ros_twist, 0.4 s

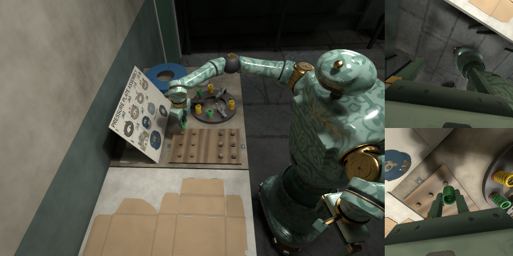R 645 -240 82, 0 0 -100, -61 -79 0, 29. L 285 379 220, 0 0 -100, 0 -100 0, 110. Base. Camera 633 543 925, -3 -66 -75, -99 14 -8

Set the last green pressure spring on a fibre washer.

right_twist: {linear: {x: -0.178, y: -0.112, z: 0.071}, angular: {x: 0.00, y: 0.00, z: 0.00}}
right_gripper: {position: 0.023}
left_twist: {linear: {x: 0.000, y: 0.000, z: 0.000}, angular: {x: 0.00, y: 0.00, z: 0.00}}
left_gripper: {position: 0.110}
cmd_vel: {linear: {x: 0.000, y: 0.000}, angular: {z: 0.000}}
